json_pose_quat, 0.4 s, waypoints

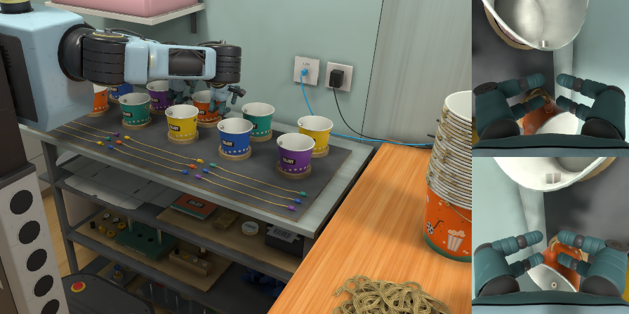R 655 -163 77, 50 10 -86, -87 2 -50, 17, tips 19 -17 109, 19 17 109, -19 17 109, -19 -18 109. L 651 9 83, 53 16 -83, 85 -6 53, 14, tips 19 15 109, 19 -15 109, -19 -16 109, -19 16 109. Base. Camera -575 -930 707, 75 44 -50, 52 -86 1
{"right": {"position": [0.655, -0.163, 0.077], "rotation": [0.219, -0.685, 0.679, -0.148], "gripper": 0.017, "thumb": [0.019, -0.017, 0.109], "index": [0.019, 0.017, 0.109], "middle": [-0.019, 0.017, 0.109], "ring": [-0.019, -0.018, 0.109]}, "left": {"position": [0.651, 0.009, 0.083], "rotation": [0.133, 0.683, 0.671, 0.258], "gripper": 0.014, "thumb": [0.019, 0.015, 0.109], "index": [0.019, -0.015, 0.109], "middle": [-0.019, -0.016, 0.109], "ring": [-0.019, 0.016, 0.109]}, "base": [0.000, 0.000, 0.000]}

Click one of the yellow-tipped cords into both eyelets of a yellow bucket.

{"right": {"position": [0.623, -0.186, 0.116], "rotation": [0.232, -0.685, 0.652, -0.226], "gripper": 0.012, "thumb": [0.019, -0.014, 0.107], "index": [0.019, 0.013, 0.107], "middle": [-0.019, 0.015, 0.107], "ring": [-0.019, -0.015, 0.107]}, "left": {"position": [0.620, 0.015, 0.117], "rotation": [0.227, 0.672, 0.666, 0.231], "gripper": 0.015, "thumb": [0.019, 0.016, 0.109], "ring": [-0.019, 0.015, 0.109]}}
